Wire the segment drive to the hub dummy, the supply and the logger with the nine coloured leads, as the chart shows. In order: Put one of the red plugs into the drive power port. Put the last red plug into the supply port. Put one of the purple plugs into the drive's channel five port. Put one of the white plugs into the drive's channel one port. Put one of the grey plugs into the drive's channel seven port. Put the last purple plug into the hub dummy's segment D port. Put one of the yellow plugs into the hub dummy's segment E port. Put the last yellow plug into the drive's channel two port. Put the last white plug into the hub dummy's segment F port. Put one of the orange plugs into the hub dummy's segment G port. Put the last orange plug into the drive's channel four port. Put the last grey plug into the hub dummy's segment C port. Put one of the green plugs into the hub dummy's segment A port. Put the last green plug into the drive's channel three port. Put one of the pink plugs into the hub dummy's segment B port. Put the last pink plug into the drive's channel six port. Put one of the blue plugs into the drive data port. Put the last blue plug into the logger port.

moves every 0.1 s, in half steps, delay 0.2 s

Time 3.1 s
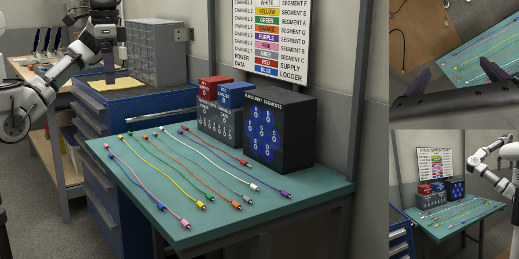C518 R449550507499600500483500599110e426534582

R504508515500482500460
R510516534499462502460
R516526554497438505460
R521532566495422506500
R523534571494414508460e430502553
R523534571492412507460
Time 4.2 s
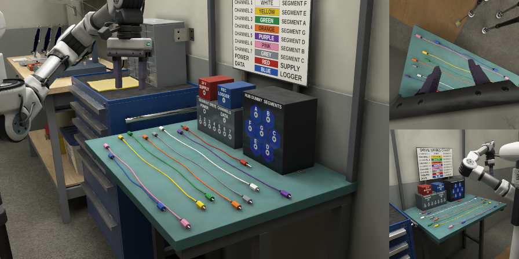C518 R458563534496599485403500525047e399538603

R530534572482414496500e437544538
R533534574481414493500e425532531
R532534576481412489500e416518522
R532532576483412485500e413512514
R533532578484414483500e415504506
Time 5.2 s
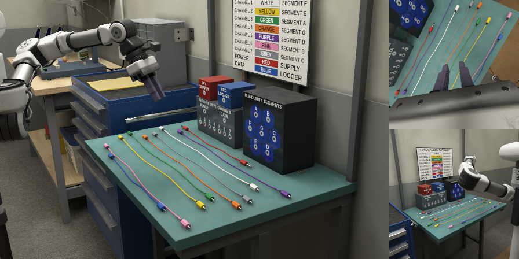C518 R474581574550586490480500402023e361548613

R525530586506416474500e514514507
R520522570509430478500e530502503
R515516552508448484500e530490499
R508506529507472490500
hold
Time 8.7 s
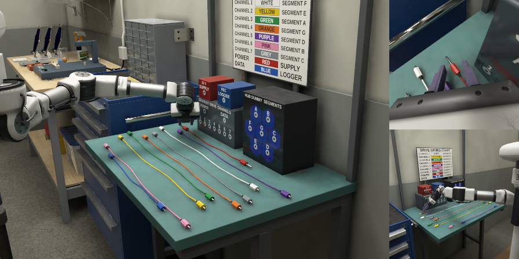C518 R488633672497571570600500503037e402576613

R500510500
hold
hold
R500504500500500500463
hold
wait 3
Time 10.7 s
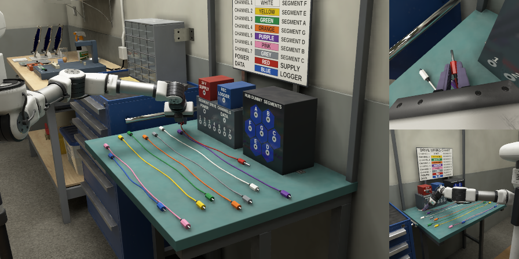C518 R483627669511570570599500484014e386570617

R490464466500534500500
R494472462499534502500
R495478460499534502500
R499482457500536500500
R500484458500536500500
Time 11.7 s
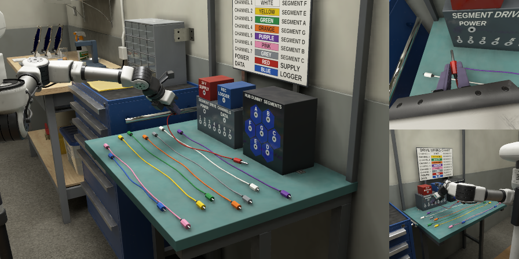C518 R481614651549571551572500431014e362562617

R548510507500528500500
R543512512500522500500
R532510511500516500500
R517504506500510500500
hold
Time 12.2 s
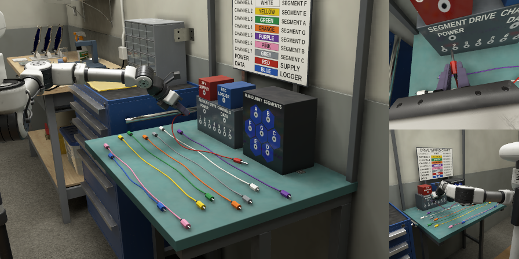C518 R491615650561571535550500413014e367567618

R500500500
hold
R502500501
R511502505500498500500
R520502510500496500500
R523502511
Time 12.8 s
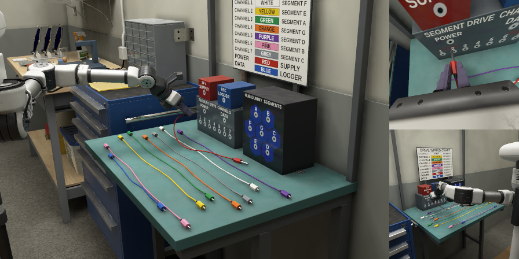C518 R493616651562571533547500412014e368567618

R520500510
R514500507
R513500506
R511500505
R511500505
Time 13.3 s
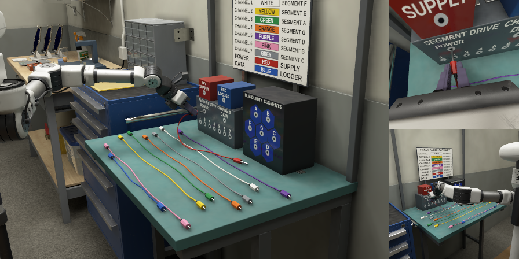C518 R498616653562571534549500413014e373568618

hold
hold
hold
R508498506
R517498511
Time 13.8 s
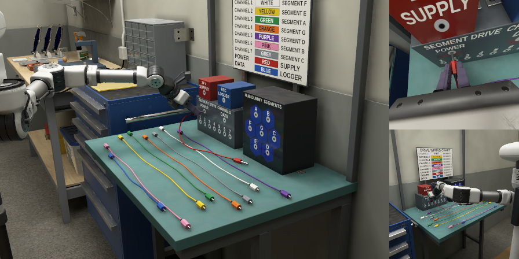C518 R500616654562571534549500413014e375568618

R523500513
R525500512
R524500514
R530500517
hold
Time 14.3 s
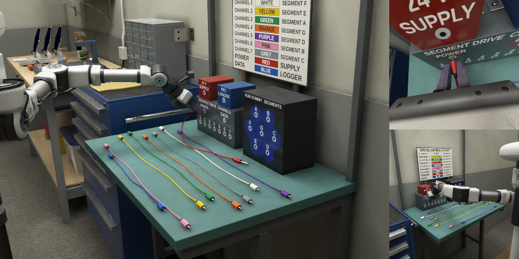C518 R503616656561572534548500412014e380569618

R514500507
hold
hold
R505500503
R500500500
R498500499
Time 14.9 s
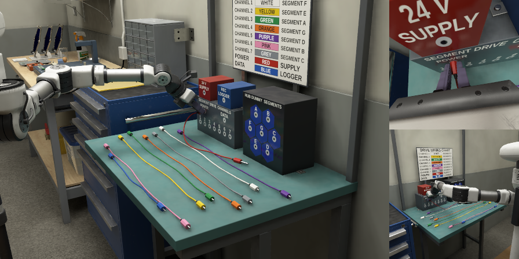C518 R505616657560572534548500412014e382569617

hold
hold
R498498499501500498510
R498498499501500498509
hold
hold
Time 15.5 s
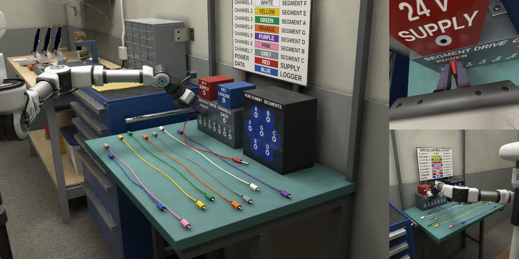C518 R505616657562571534548500412018e381569618

R493494497
R479482488
R461470470500504500500
R445464449500514500500e432468498
R445470431500524500500e426478497
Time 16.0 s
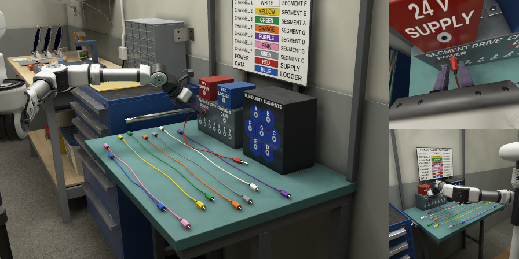C518 R502614655562571534548500412023e378568618

R455482418499532502500e433492496
R477496414499536502500
R498504412499536502500
R513508413498536499500
R524508414498536499500
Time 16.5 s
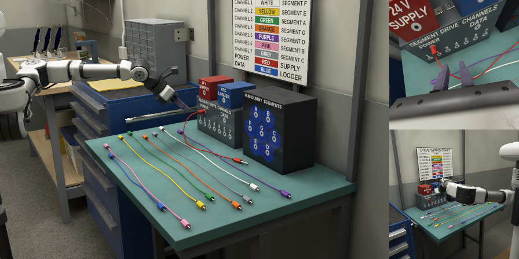C518 R491608635568571518525501403023e362564617

R533510414500538500500
R537512414499538502500
R541514415499536502500
R544512414500536500500
R545514415500536500500
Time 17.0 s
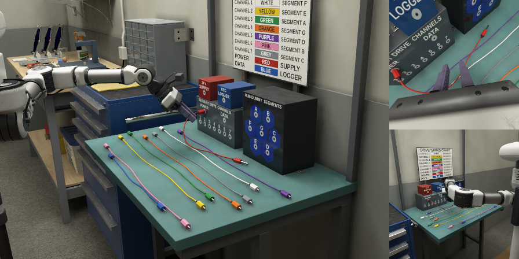C518 R499611613570571494492500400023e366570618

R546516418500536500500
R547518421500536500500
R548518423500536500500
R552522430498536499500
R556530438498534499500
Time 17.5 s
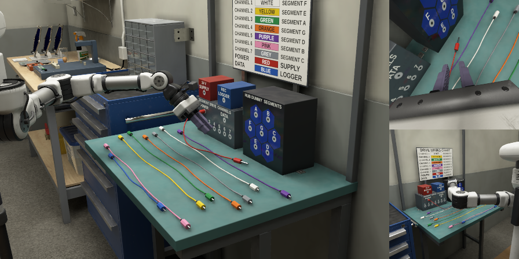C518 R512615589563571470457500410023e386579617

R557538461500532500500
R554546489500526500500
R548546507500520500500
R536538513501514498500
R522524510501508498500
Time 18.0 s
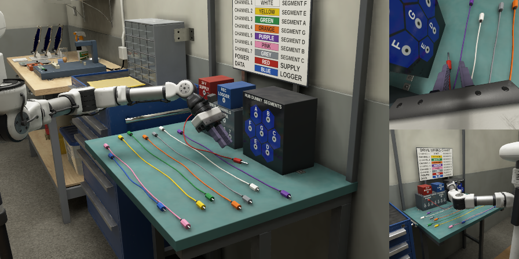C518 R525625580554571454436499423023e402587613

R508510506
hold
hold
hold
R509510495500502500500
R519522489
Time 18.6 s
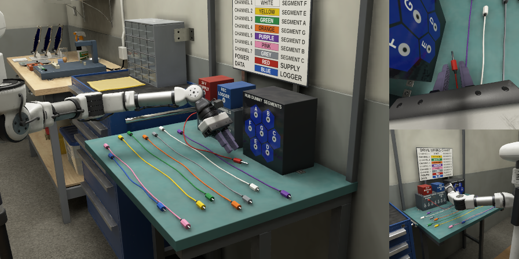C518 R529629582552571452432500427023e409592609

R520536487500502500500
R512540493500502500500
R504534497
R500522500
R500510500
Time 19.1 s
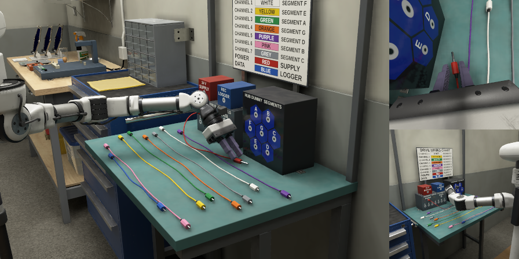C518 R533636580551571450430500428023e413596606

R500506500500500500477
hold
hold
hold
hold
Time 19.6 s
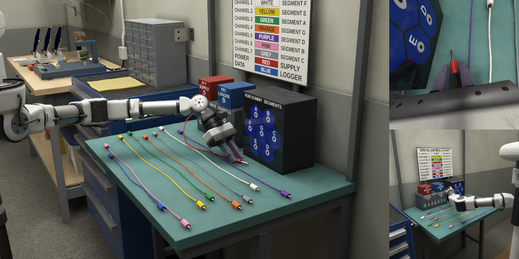C518 R533638580551570450430500428021e413596606

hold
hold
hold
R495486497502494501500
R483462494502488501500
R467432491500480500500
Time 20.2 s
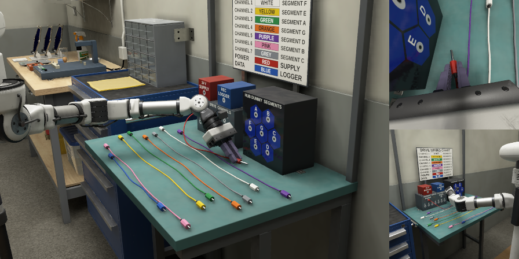C518 R532638580551570450430500428014e413596606

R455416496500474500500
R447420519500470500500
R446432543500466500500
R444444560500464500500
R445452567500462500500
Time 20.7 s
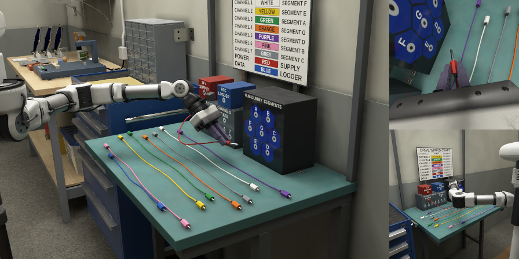C518 R521618583562571466451500413014e395581615

R446458574498462499500
R446462579497462501500
R447464581499464502500
R447466583502464501500
R448466584500462500500
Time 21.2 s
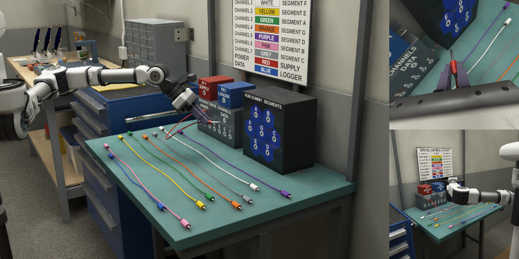C518 R506607603570571488484500401014e375568618

R450468585500462500500
R452470586500462500500
R456470587500462500500
R461472590500462500500
R469478592502462501500
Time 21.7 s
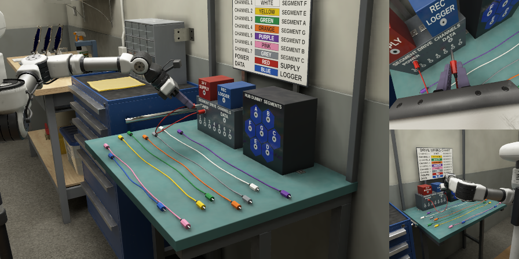C518 R493598626570571513519499402014e362558616

R489490588500466500500
R508500580500472500500
R521508563500480500500
R521508544502488501500
R514506522
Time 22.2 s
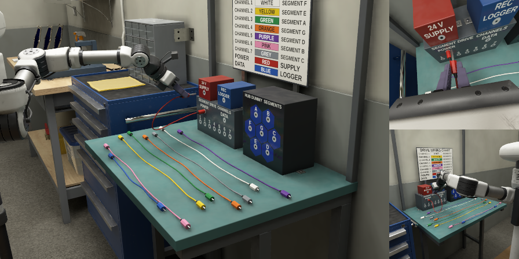C518 R491596647563571531545499411014e365555615

R505502507501498498500
hold
R500500500500500500500
hold
R511502505
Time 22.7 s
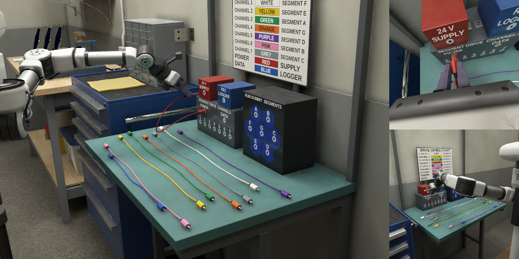C518 R493597650562571533547500412014e367555615

R519502511500498500500
R523502513
R519500511
R514500507
R513500506
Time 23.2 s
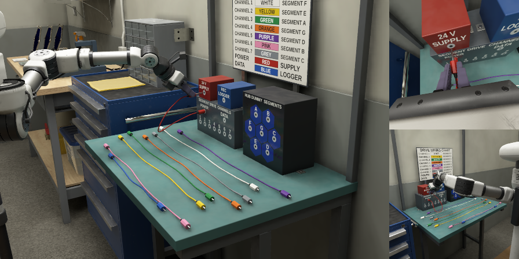C518 R497597652562571534548500412014e371556616

R511500505
R511500505
hold
hold
hold
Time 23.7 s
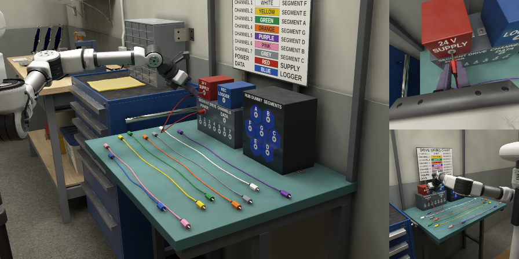C518 R500597654562571534548500412014e375557616

hold
R508500506499500502500
R517500511
R523500513
R528500516
R528500516
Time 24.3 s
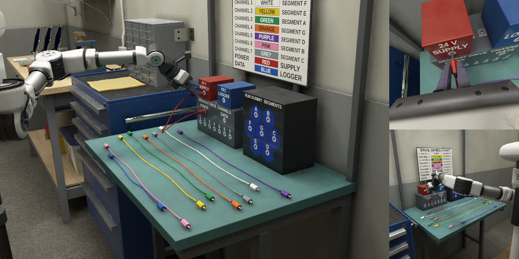C518 R501597654561572533548500412014e377557616

R532502517
R524502514
hold
hold
hold
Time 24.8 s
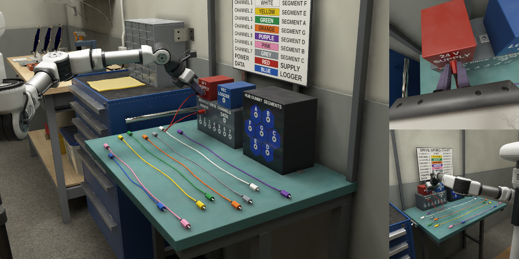C518 R505597657560573533548500412014e383558615

R505500503
R500498500
R498498499
hold
hold
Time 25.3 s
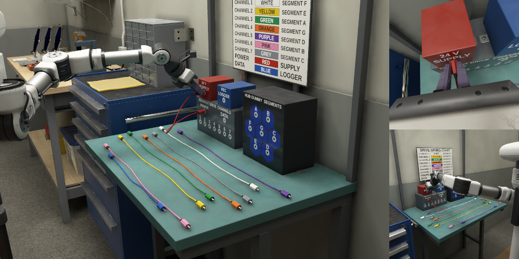C518 R505597657561572533548500412014e382558615

R500498500501500498510
R498498499501500498509
hold
hold
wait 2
R493494497
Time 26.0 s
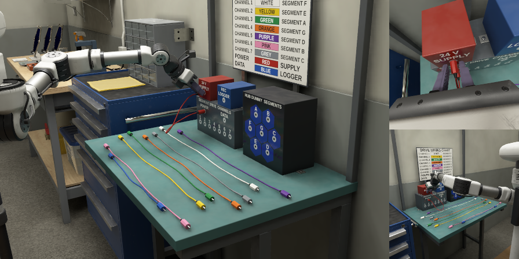C518 R505597656562571534548500412023e381558615

R478482490
R457470479500494500500
R435464469500486500500
R425470466500476500500e435458488
R428484470500470500500e444480493
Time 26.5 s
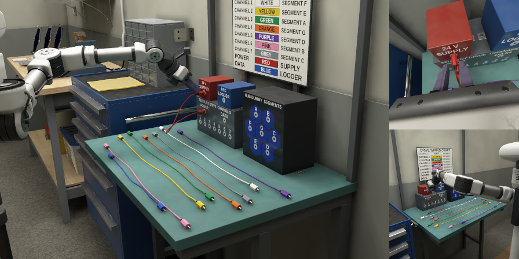C518 R496591652560571537552500415023e372552614

R434502479500466500500e461496497
R442518487500464500500e470510501
R445530494500464500519e480516504
R452542499500464500500
R457552506500464500500
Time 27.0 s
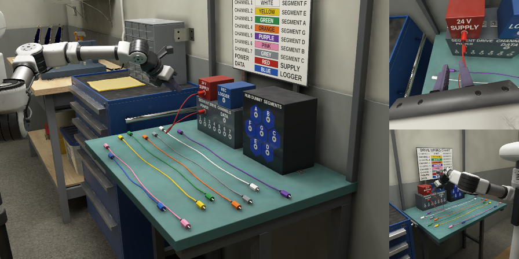C518 R481591647548570552573500432023e362550614

R464558509500464500500
R473564514497464501500
R487568518499464502500
R504572524500464500500
R525576527500466500500
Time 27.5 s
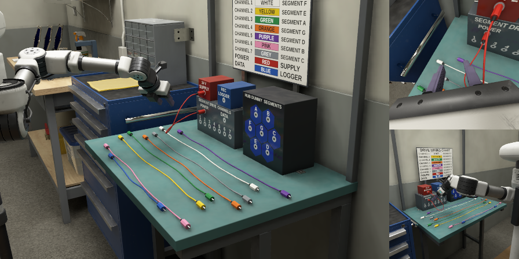C518 R471606650529571564591500459042e363554615

R540572528500468500500
R547566527500472500500
R542554523500478500500
R533538518500484500500
R522522510500492500500
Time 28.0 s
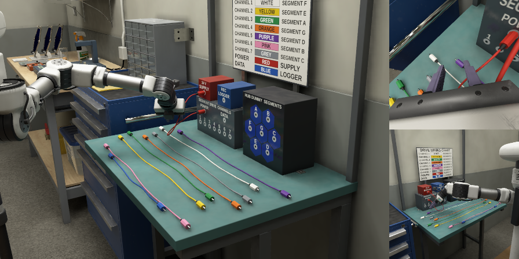C518 R480626657508571570599500489042e386567616

R509510504
R502502501
R500500500
hold
R500506504500498500500
R498516517
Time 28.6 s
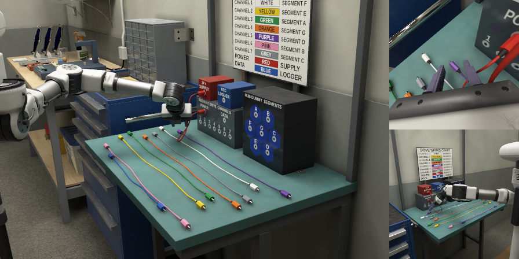C518 R483629658505571570600500492042e391569616

R499528521
R498538519
R497536510
R498528504
R500516500
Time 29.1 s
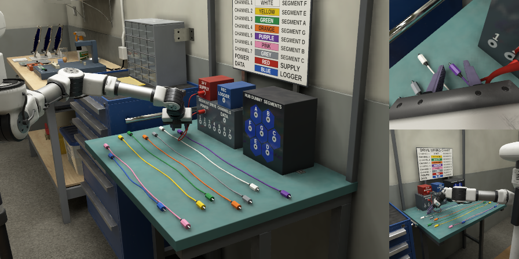C518 R482636662505571570600500493042e392573616

R500508500
hold
R500504500500500500460
R500504500500500500460
R500504500500500500460
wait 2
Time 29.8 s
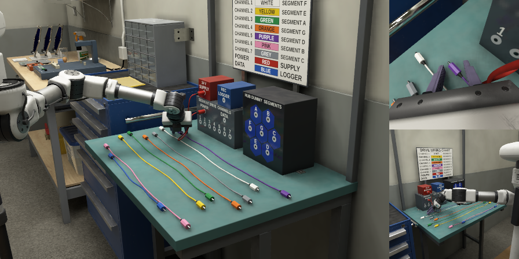C518 R482638662505570571600500493042e392574616

R504504502498500499473
R502504501
hold
hold
hold
hold
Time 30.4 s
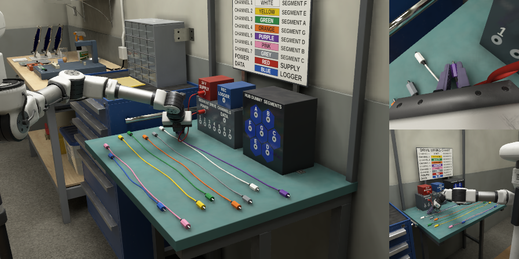C518 R482638662505571570600500494014e392574616

hold
R489488495500504500500
R476470486500508500500
R456448476500516500500
R438440468500522500500
R424448459500524500500e391446501
R423458452499528502500
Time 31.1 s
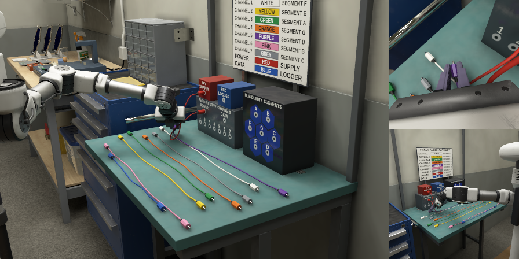C518 R474629658512571570599500483014e378567618

R434466439499532502500
R451470423499534502500
R474478407500534500500
R498482399500536500500
R517488395499536502500e490482493
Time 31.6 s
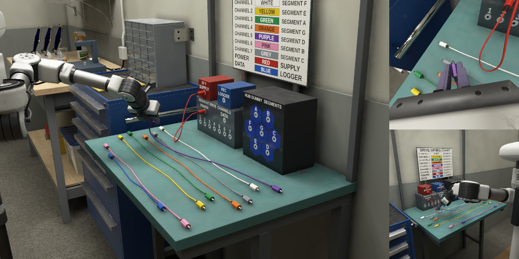C518 R459620642529571564591500459014e356559615

R530492397499534502500e510484498
R545500411500534500500e522496504
R558508430500536500500
R574518462500536500500
R587524491500536500500
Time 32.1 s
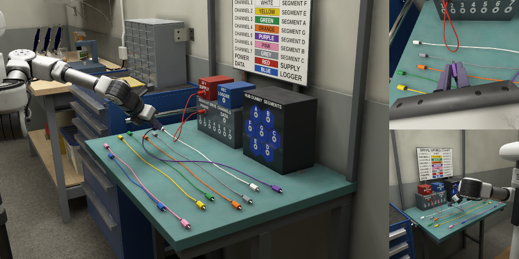C518 R466618617548571552574500432014e354555614

R592528516498532499500e550526511
R594530530498526499500e556524509
R594528539501520498500e564524506
R593524543501514498500
R584518543500508500500
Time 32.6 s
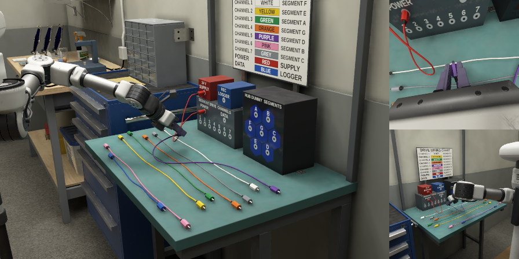C518 R489625618560571536552500414014e367561617

R574512540
R558508532
R541506524
R522502515
hold
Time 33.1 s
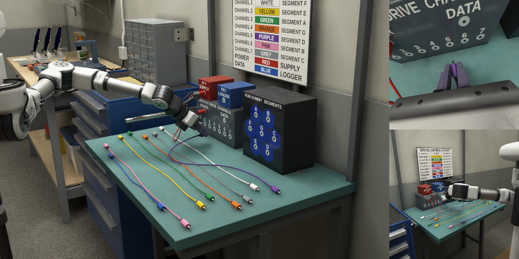C518 R509629627562571533547500412014e384567617

hold
hold
R515500510501502498500
R532500517
R532502516501502498500
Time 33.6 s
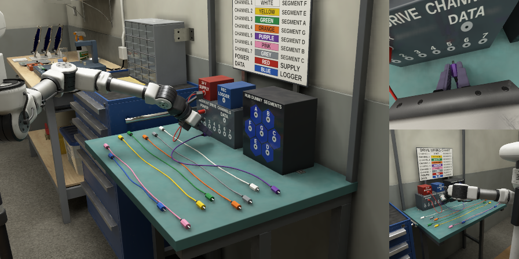C518 R511629628562571533547500412014e386567616

R522500510
R514498509
R514498507
R514500507
R513502506e515498496
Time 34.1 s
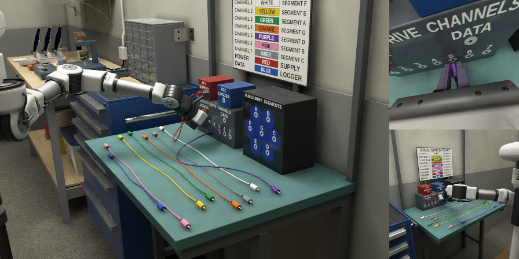C518 R518629632563570533546500411014e392569615

R511502505e511494496
Re505498498
hold
hold
hold
